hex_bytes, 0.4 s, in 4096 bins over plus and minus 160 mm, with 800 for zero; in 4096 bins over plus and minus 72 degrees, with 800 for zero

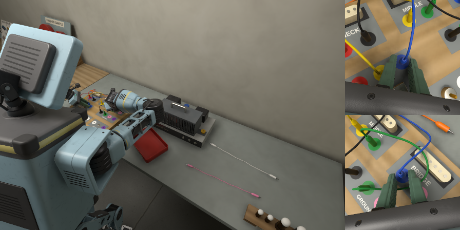R -396 812 897, -26 82 50, 89 1 45, 21. L -597 814 945, 56 81 19, 31 1 -95, 21. Base. Camera 864, -1 70 72, 100 1 0

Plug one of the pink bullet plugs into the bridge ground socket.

8038007BA800800800CF78067FA7DC800800800CEE800800800
